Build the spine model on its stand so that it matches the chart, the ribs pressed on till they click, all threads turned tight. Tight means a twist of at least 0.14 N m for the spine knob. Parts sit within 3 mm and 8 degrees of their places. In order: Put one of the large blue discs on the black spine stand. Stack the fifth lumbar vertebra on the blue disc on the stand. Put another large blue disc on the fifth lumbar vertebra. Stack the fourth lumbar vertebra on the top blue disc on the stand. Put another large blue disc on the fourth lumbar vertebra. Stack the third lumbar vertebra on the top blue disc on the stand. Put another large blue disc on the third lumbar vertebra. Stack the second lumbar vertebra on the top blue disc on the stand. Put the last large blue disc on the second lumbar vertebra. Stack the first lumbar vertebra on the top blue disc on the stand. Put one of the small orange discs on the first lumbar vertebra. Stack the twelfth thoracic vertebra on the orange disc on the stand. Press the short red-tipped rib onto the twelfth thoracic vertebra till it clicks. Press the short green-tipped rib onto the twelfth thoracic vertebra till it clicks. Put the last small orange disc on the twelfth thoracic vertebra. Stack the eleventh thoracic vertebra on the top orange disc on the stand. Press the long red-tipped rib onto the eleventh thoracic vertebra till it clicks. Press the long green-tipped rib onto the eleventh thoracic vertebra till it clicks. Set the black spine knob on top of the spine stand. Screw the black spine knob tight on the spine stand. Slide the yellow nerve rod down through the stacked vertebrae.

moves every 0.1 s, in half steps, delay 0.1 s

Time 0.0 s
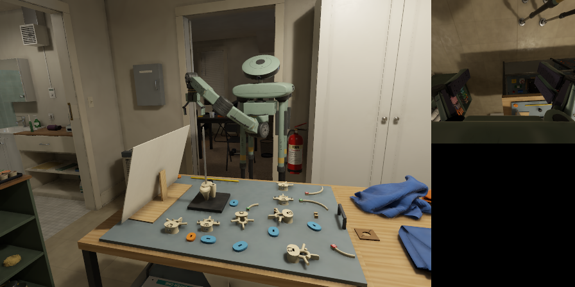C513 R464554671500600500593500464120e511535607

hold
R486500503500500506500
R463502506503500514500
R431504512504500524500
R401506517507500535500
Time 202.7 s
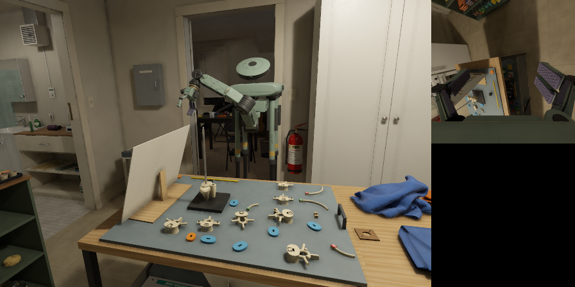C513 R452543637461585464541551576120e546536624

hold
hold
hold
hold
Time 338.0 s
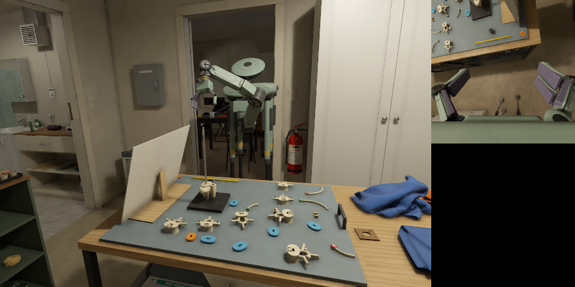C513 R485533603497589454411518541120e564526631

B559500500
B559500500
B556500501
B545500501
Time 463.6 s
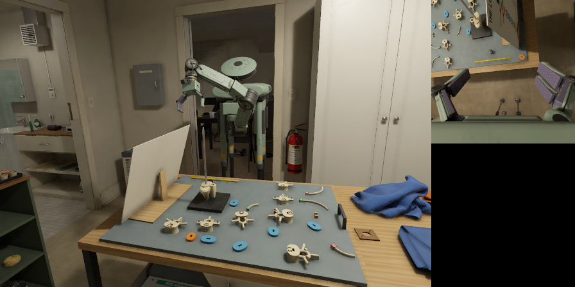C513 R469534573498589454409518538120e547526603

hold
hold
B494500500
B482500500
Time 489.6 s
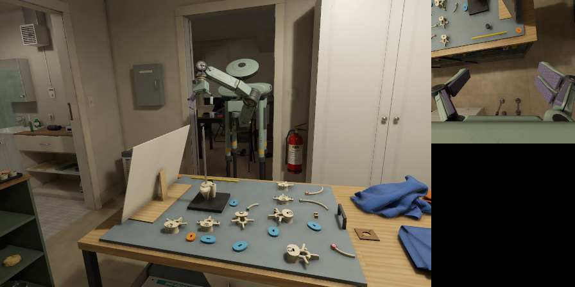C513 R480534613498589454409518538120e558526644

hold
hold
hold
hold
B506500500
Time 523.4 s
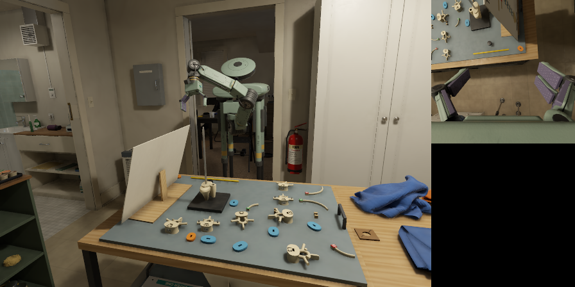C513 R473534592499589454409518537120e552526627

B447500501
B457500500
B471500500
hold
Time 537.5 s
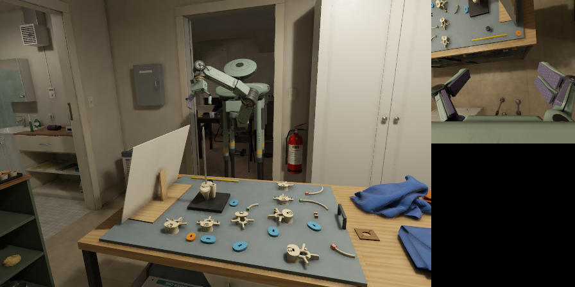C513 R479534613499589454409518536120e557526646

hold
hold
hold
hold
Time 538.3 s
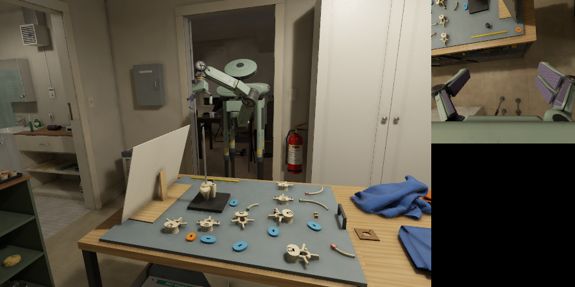C513 R479534614499589454409518536120e557526647

B521500500
B537500500
B550499501
B556499501
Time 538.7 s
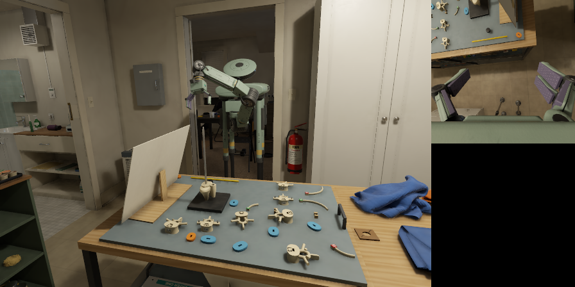C513 R476534602499589454409518536120e553526634

B559499501
B555500500
B548500500
B534500500
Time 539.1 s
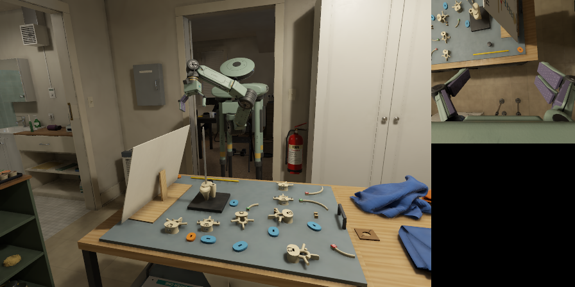C513 R469534580499589454408518536120e547526612

B516499500
hold
hold
hold
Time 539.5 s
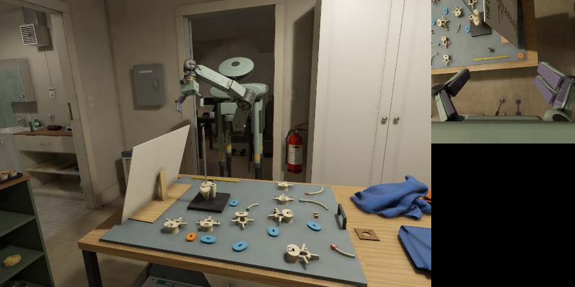C513 R468534577499589454409518536120e545526609

hold
hold
hold
B498500500
B489500500
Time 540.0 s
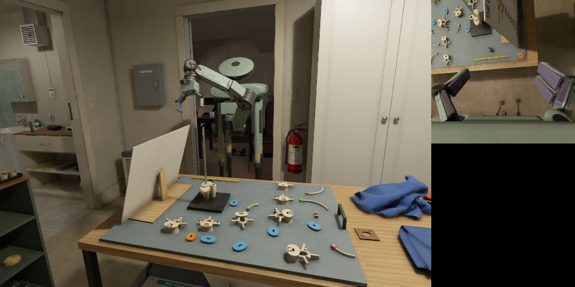C513 R468534576499589454408518536120e545526609

B475500500
B459500500
B447500500
B441500500
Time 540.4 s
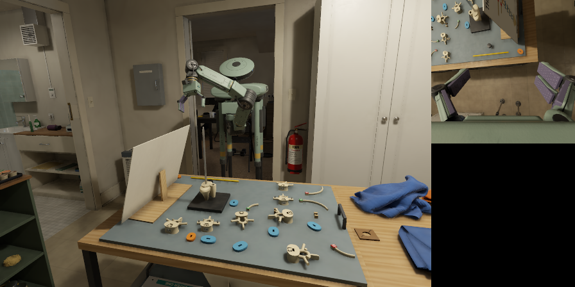C513 R471534587499589455408518536120e550526623

B441500500
B446500500
B457500500
B472500499
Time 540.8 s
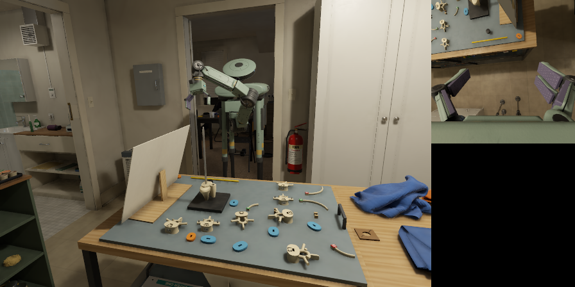C513 R478534611499589454408518536120e556526644

B487500499
hold
hold
hold
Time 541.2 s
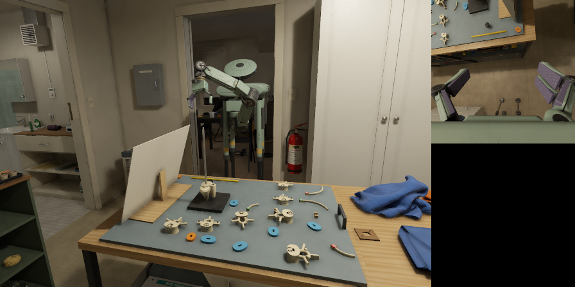C513 R479534615499589454409518536120e557526647

hold
hold
hold
B501500500
B509500500
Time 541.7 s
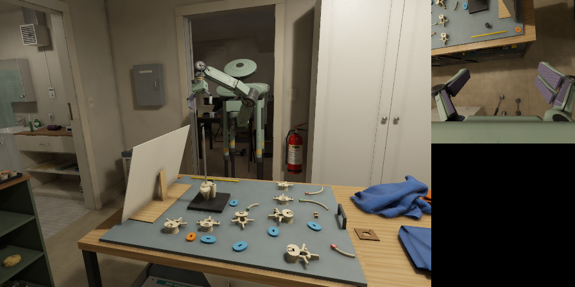C513 R479534615499589454409518536120e556526647

B522500500
B538500501
B550499501
B559499501
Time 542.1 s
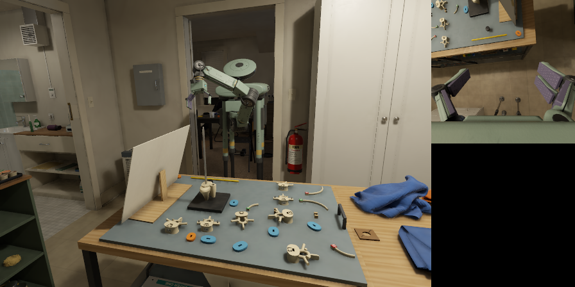C513 R476534605499589454408518536120e553526634

B559499500
B556499500
B545500501
B533500501
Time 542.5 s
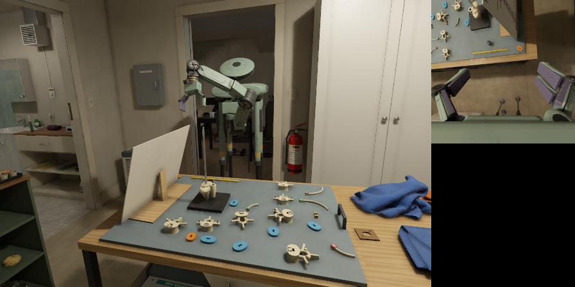C513 R469534582499589455408518536120e546526612

B517500500
hold
hold
hold
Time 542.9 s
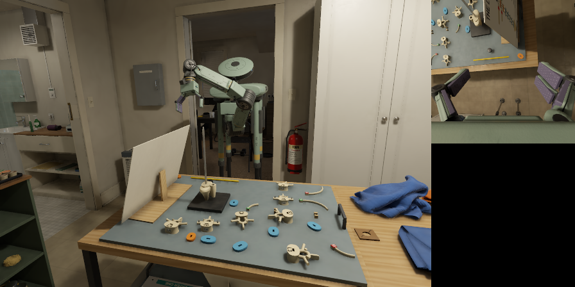C513 R467534575499589455408518536120e545526608

hold
hold
hold
hold
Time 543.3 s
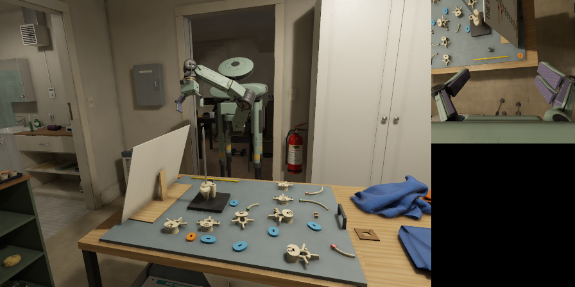C513 R467534576499589454408518536120e545526608

B494500500
B482500500
B466500500
B453500500
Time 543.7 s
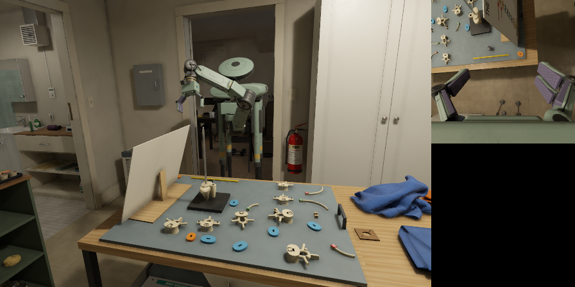C513 R469535582499589455408518536120e547526615

B444500500
B441500500
B444500500
B452500499
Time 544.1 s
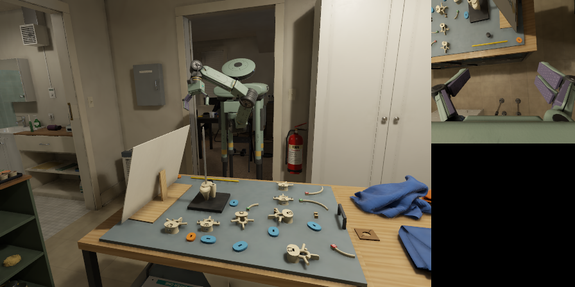C513 R475534603499589454408518536120e552526632

B464500499
B481500500
hold
hold
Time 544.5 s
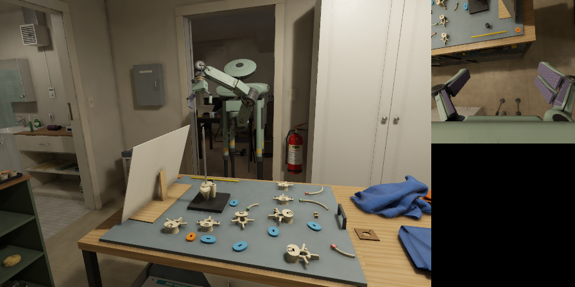C513 R479534615499589454408518536120e556526647

hold
hold
hold
hold
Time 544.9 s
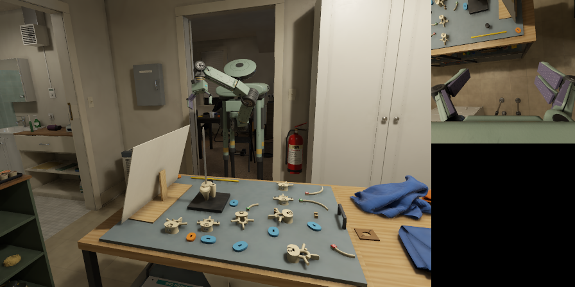C513 R478534614499589454408518536120e556526647

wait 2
B501500500
B509500500
B522500500
B538499500
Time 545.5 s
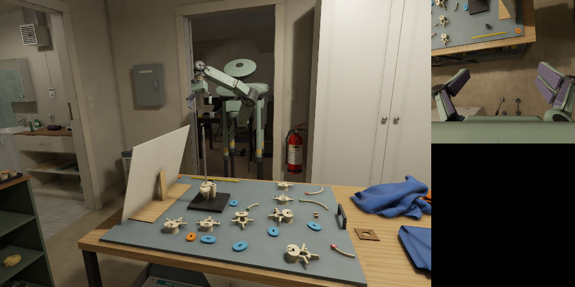C513 R478534612499589454408518536120e555526643

B551499500
B559499501
B559500501
B555499500
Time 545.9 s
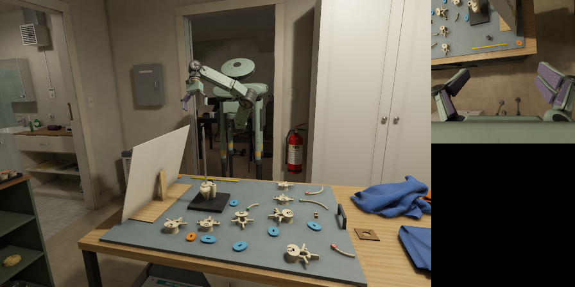C513 R471534589499589454408518536120e549526622

B546499500
B532499500
B515500500
hold
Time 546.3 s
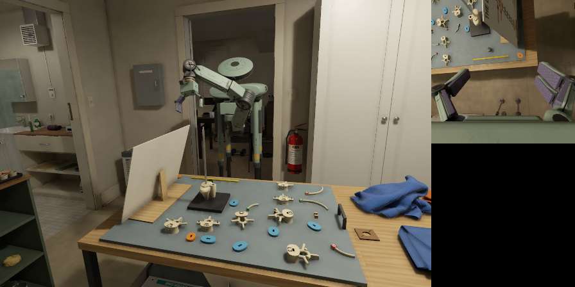C513 R467535575499589455408518536120e544526608

hold
hold
hold
hold
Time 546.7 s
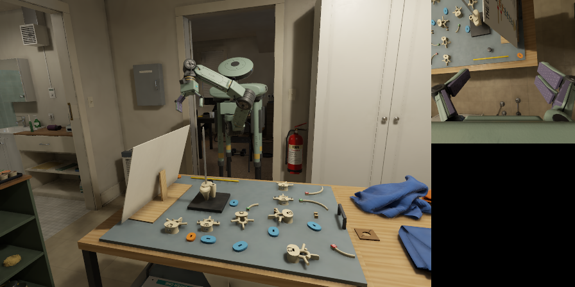C513 R467534576499589454408518536120e545526609

hold
B500500500
B494500500
B481500500
B464500500
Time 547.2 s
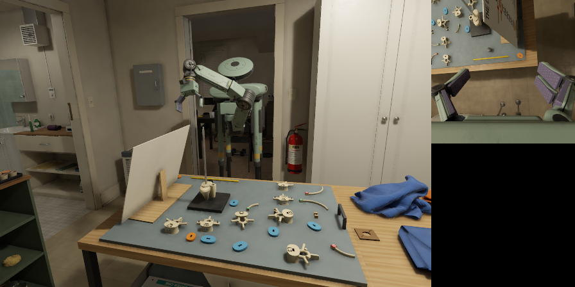C513 R467535577499589455408518536120e545526611

B450500500
B443500500
B440500501
B444500501
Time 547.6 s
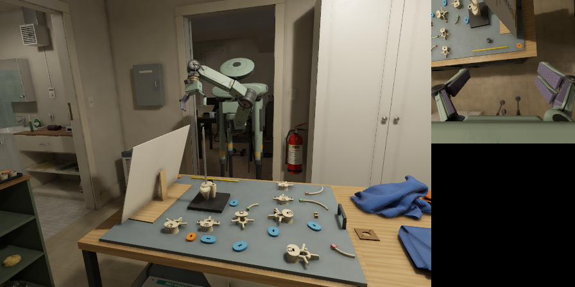C513 R472534594499589454408518536120e550526627

B452500500
B466500500
B482500500
hold
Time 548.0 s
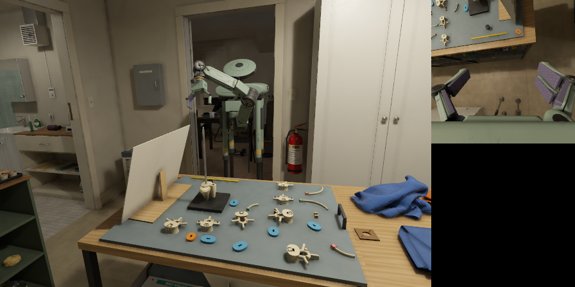C513 R478534615499589454408518536120e556526648

hold
hold
hold
hold
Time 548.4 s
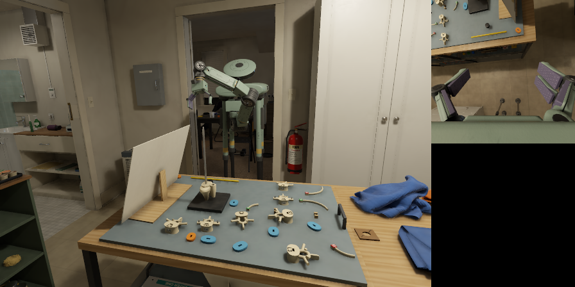C513 R478534614499589454408518536120e556526647

hold
hold
B501500500
B510500500
B524500500
